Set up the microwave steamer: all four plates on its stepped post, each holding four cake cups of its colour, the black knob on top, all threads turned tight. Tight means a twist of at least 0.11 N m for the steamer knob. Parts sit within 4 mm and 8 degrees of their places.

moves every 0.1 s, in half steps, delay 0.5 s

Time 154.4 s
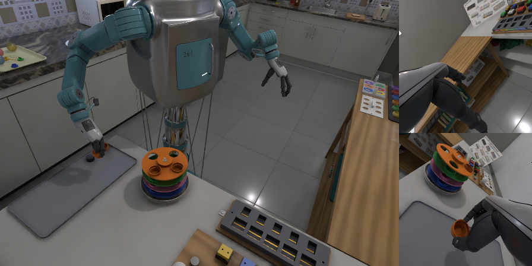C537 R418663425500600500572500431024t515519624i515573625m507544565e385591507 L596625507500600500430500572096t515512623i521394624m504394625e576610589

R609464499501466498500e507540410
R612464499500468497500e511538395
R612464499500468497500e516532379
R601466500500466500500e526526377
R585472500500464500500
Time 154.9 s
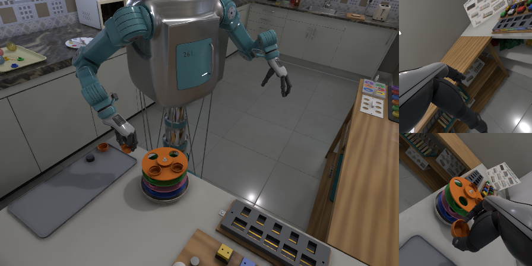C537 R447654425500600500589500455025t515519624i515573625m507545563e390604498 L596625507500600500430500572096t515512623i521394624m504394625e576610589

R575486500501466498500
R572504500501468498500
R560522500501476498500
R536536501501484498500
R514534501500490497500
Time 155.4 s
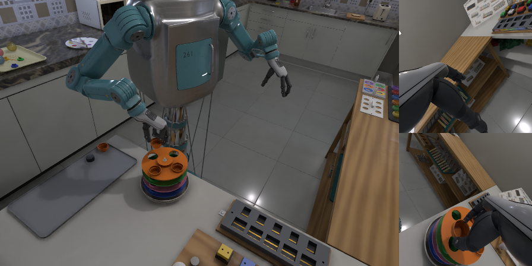C537 R475645425499600500599501484025t515519624i515573625m507545563e394613469 L596625507500600500430500572096t515512623i521394624m504394625e576610589

R502518501
hold
hold
hold
R500514500t501505499i501494499
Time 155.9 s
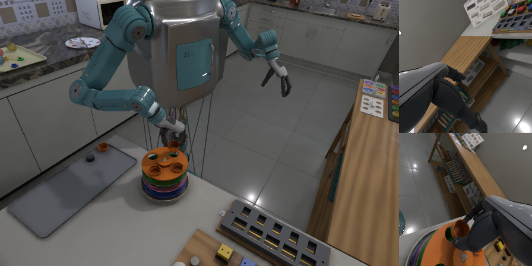C537 R489649425499600500600501506025t515519624i515573625m507545563e403617452 L596625507500600500430500572096t515512623i521394624m504394625e576610589

R500526500t500499500i500499500
R501532498i500501500
R501528498t500499500i500502500
R500516500t500499500i500503500
Rt500498500i500503500
R500500500t500495500i500505500m500499504
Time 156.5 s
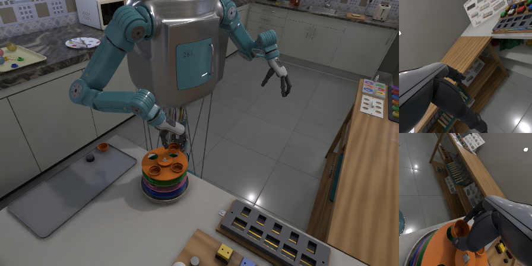C537 R489651425500600500600500507025t515519624i515573625m507545563e403617453 L596625507500600500430500572096t515512623i521394624m504394625e576610589

Rt500496500m500498507
Rm500499509
hold
R500486500i500501500m499501505
R500464500
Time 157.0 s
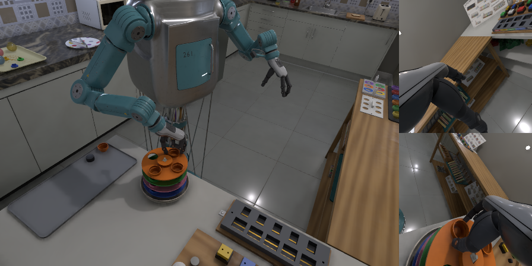C537 R489656425500600500600500507029t515516624i515576625m507545563e404618455 L596625507500600500430500572096t515512623i521394624m504394625e576610589

R486452504500498500500e491490492
R463456514500496500500e470480509
R436480525500494500500e445468535
R414512536502494501500e430458567
R403534540502494501500e431452588
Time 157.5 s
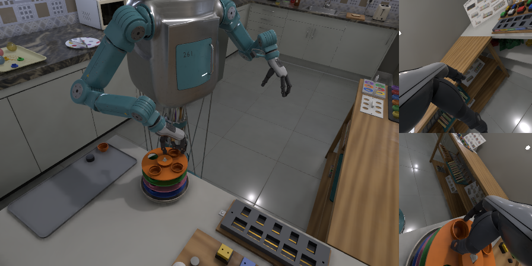C537 R489656425501600500600499507034t515513624i515580625m507543572e404618454 L596625507500600500430500572096t515512623i521394624m504394625e576610589

R399542539e438446594
R399542539499494502500e448444592
R399542539499494502500e462446588
R400542537500494500500e487466598
R400542537500494500500e515490605
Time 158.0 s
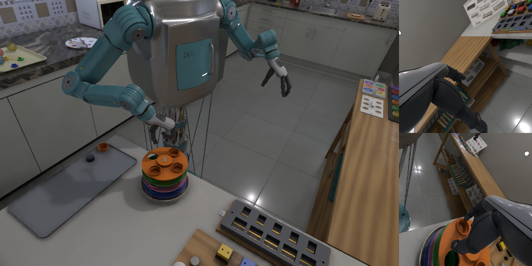C537 R477649429501600500599499510035t515513624i515581625m506544574e393611461 L596625507500600500430500572096t515512623i521394624m504394625e576610589

R401542538e533504602
R402542541500494503500e537508587
R402542541500494503500e525496561
R400542540500494503500e506482536
R403540537502494501500e495476522
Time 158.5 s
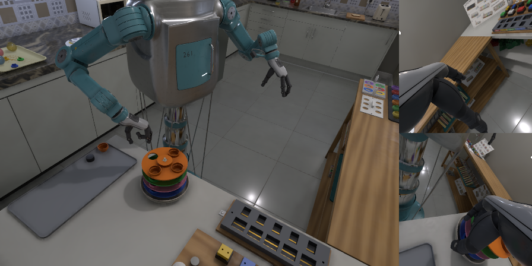C537 R451660439501600500599499515035t515513624i515581625m506544574e382599486 L596625507500600500430500572096t515512623i521394624m504394625e576610589

R407538535500494500500
R421532531
R440524523500496503500
R465516515
R485508506
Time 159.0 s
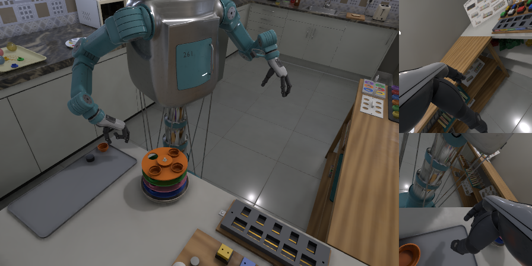C537 R425670450500600500598500520035t515513624i515581625m506544574e388597506 L596625507500600500430500572096t515512623i521394624m504394625e576610589

R496502502
hold
hold
R501514498
R500530500t500503500i500497500
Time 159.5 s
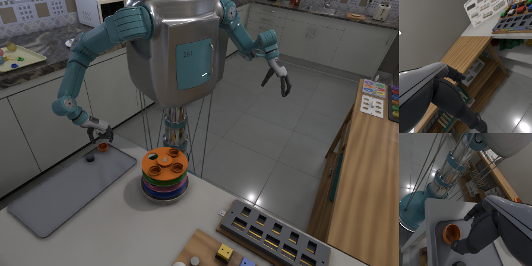C537 R407678457500600500597500523035t515513624i515581625m506544574e387594507 L596625507500600500430500572096t515512623i521394624m504394625e576610589

R500536500t500506500i500495500
R498530499
R500518500i500495500
Rt500503500i500495500
Rt500503500
R500500500t500501500i500498500
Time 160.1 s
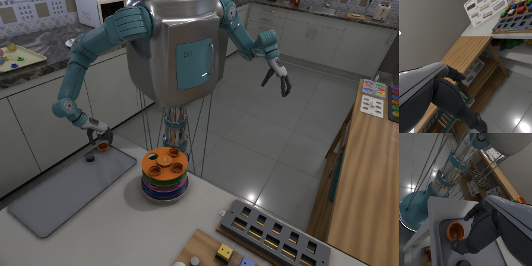C537 R406681457500600500597500524034t515513624i515580625m506544574e388595506 L596625507500600500430500572096t515512623i521394624m504394625e576610589

Rt501505499i501495499m500500499
R500488500t501510498i501490498m501500497
R500464500i501490498
R504434498500498500500t501511498i501489498m500500497
R511410493498496499500t500511499m500500497
R531410481498494499500m500500497
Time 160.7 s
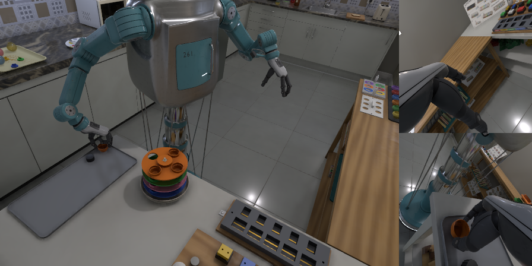C537 R406685457500600500597500523026t515518624i515575625m506544574e389598505 L596625507500600500430500572096t515512623i521394624m504394625e576610589

R563430464501492498500m500500497e491498485
R586452449501492498500e508542468
R595466444501492498500m500500497e523570459
R597470442500494500500e526576446
R597470442500494500500e519564430
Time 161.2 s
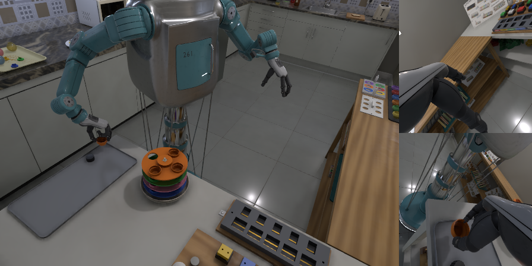C537 R407673456500600500597501525024t515520624i515573625m506544570e386591508 L596625507500600500430500572096t515512623i521394624m504394625e576610589

R597468442498494499500t501511498m500500497
R597468442500494497500
R598470443501494498500e509532391
R598470443500494500500
R595470444498494499500
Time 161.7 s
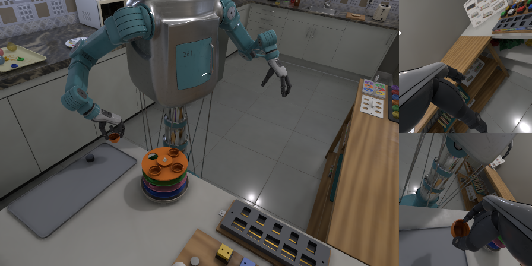C537 R428660444500600500595500531024t515520624i515573625m506544566e388601500 L596625507500600500430500572096t515512623i521394624m504394625e576610589

R590472447500494497500
R574484457501494498500
R548506472
R525516485498498499500
hold
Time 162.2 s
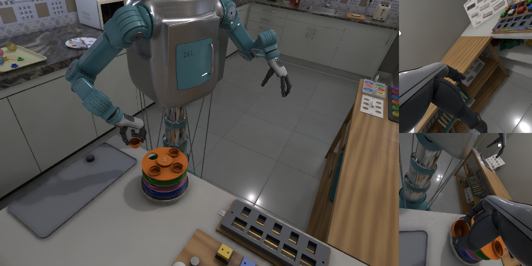C537 R453652429499600500593500536024t515520624i515573625m506544563e391611474 L596625507500600500430500572096t515512623i521394624m504394625e576610589

hold
hold
R500502500
R500504500t502508499i501492499m500501500
R500514500t500503500i500497500
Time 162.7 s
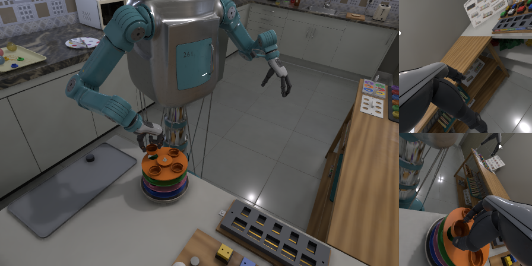C537 R469650420500600500592500540024t515520624i515573625m506544563e399615455 L596625507500600500430500572096t515512623i521394624m504394625e576610589

R500524500t500499500i500501500m500499500
R500530500t499499500i500501500m500499500
R500528500t500498500i500502500
R502516501t500498500i500502500
Rt500494500i500505500m500500502
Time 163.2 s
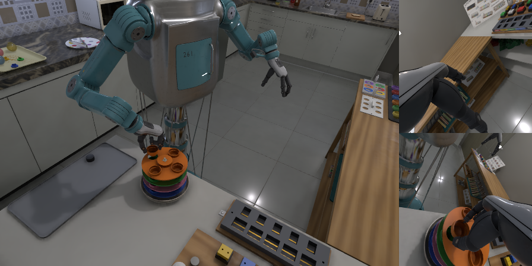C537 R469650419500600500591500540024t515520624i515573625m506544563e400615455 L596625507500600500430500572096t515512623i521394624m504394625e576610589

Rt500495500m500500506
Rm500499507
Rm500499507
R500494500m500500506
R500480500
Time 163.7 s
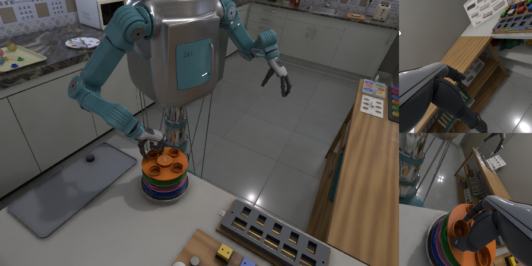C537 R470656420500600500591500540028t515517625i515576625m506544563e400616457 L596625507500600500430500572096t515512623i521394624m504394625e576610589

R498470499e501498493
R500470500
R500480500
hold
R500498500
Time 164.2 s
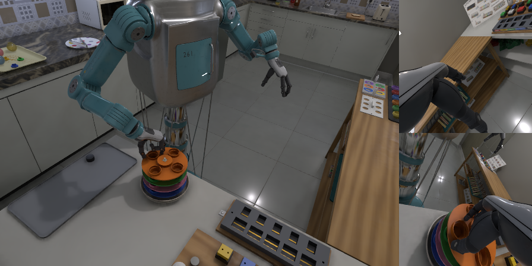C537 R470656420500600500591500540034t515513625i515580625m506542572e400616457 L596625507500600500430500572096t515512623i521394624m504394625e576610589

hold
R500500500
Ri500501500
Rt500498501i501504501m500500505
Rt500490501i503512501m499502521
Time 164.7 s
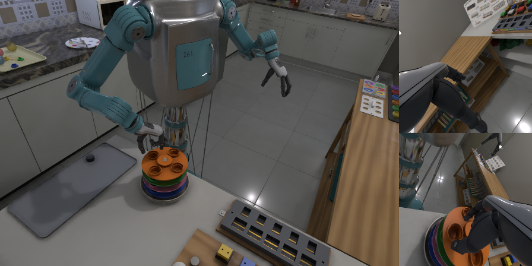C537 R470650420500600500591500540034t515512625i515580625m506543574e400615456 L596625507500600500430500572096t515512623i521394624m504394625e576610589

Rt500482500i505519500m498524542
Rt501479498i506518499m500555545
Rt501484497i506512498m501555530
Ri504507498
Rt500497499m501519500
hold
Rm500506500
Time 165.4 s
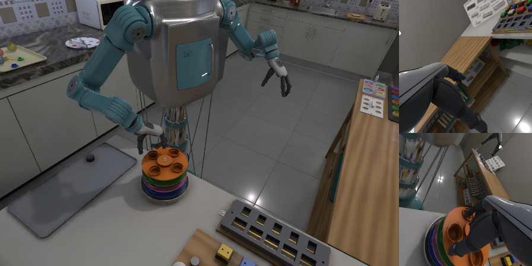C537 R470650420500600500591500540059t515500625i519596626m505552606e400615456 L596625507500600500430500572096t515512623i521394624m504394625e576610589

hold
hold
hold
R495482503t500507501i500496501m500498500
R482466509500502500500t500512501i500488501m500493500
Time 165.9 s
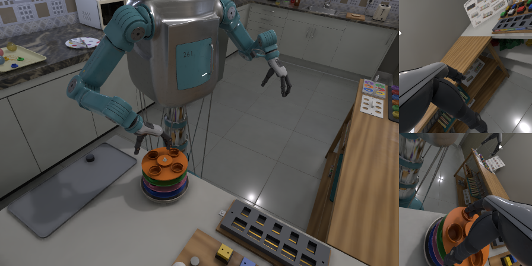C537 R470650420500600500591500540096t515488623i524606624m506605625e400615456 L596625507500600500430500572096t515512623i521394624m504394625e576610589

R454468524t500516501i500484501m500488500
R426484537500504500500t500514500i500486500m500488500
R410512537502506501500t500513500i500488500m500488500e461482592
R405538531502508501500t500513500i500487500m500488500
R406552524502508501500t500507500i500494500m500488500
R407556522500506500500t500505500i500495500m500488500
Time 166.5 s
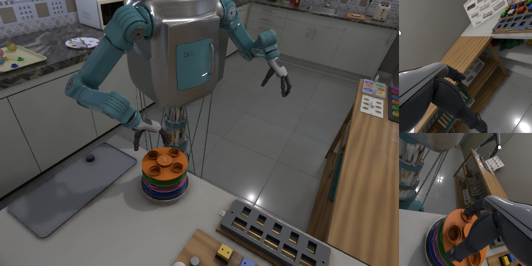C537 R467646421500600499592500540089t515496624i523598625m506602625e398614456 L596625507500600500430500572096t515512623i521394624m504394625e576610589

R409556523500506500500t500503500i500497500m500495500
R406558524500506503500m500495500
R407556522500506503500t500503500m500499500
R408556521499506502500t500501500m500498500
R409556523499508502500t500502500i500498500m500499500
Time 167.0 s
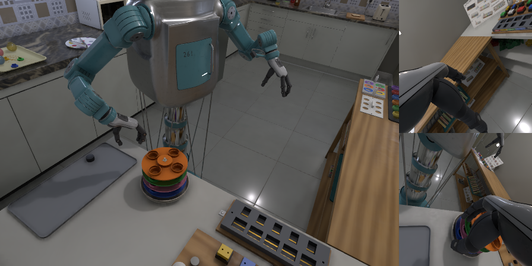C537 R444653429501600500594499534053t515514624i523580625m506583625e390609477 L596625507500600500430500572096t515512623i521394624m504394625e576610589

R409556523t500506499i500496500m500496499
R413552522502506501500t500500501i501500500m500499500
R420548519502506501500t500499500i500501500
R436538515i500502500
R457526511499502502500m500501500
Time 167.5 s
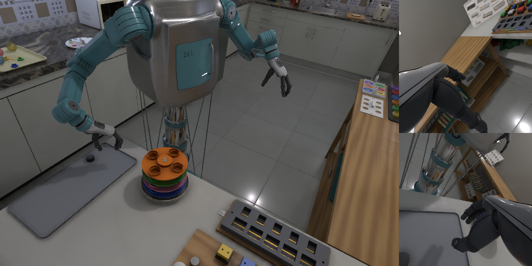C537 R419667435501600500596499529045t515517624i523577625m506578625e388604491 L596625507500600500430500572096t515512623i521394624m504394625e576610589

R478514505499502502500t500499500
hold
hold
hold
R500514500
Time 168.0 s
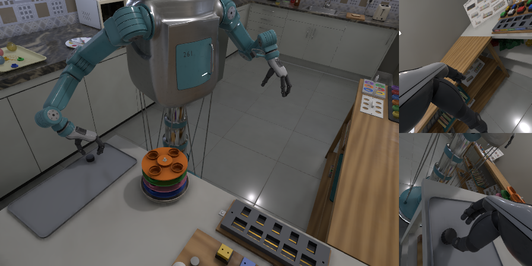C537 R400680440501600500597499524044t515518624i524576625m506576625e387603493 L596625507500600500430500572096t515512623i521394624m504394625e576610589

R498528499t500503500i500498500m500497500
R498532499t500508500i500492500m500492500
R500528500t500502500i500499500m500499500
R500516500t500506499i500497499m500498499
Rt500502500i500497500m500497500
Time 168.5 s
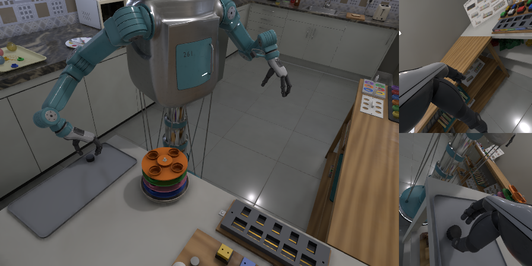C537 R398681440500600500597500524045t515517624i524576625m506577625e387603493 L596625507500600500430500572096t515512623i521394624m504394625e576610589

Rt500503500
R500500500t500503501
Rt500499500i500501500m501500500
Rt500504499i500499499m500499499
Rt500507498i500497499m500497499
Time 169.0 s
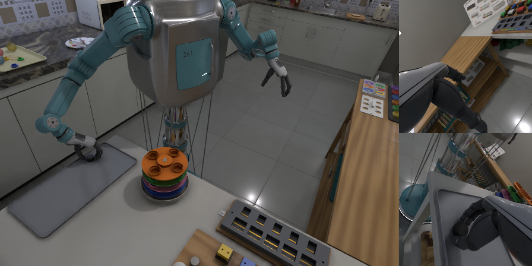C537 R398687440500600500597500524035t515522624i524572625m506573625e389606490 L596625507500600500430500572096t515512623i521394624m504394625e576610589

Rt500503500i500498500m500498500
Rt500499501i500500501m500500501
Rt500497501i500501501m500502501
Rt500497500i500502500m500503500
Rt500497500i500503500m500503500
Rt500495500i500505500m500505500
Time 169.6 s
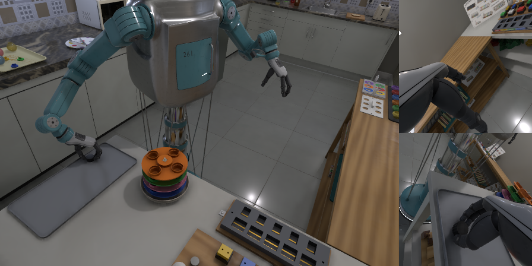C537 R397687440500600500597500524029t515525624i524570625m506569625e389606490 L596625507500600500430500572096t515512623i521394624m504394625e576610589

Rt500494500i500505500m500506500
Rt500496500i500504500
hold
hold
hold
hold
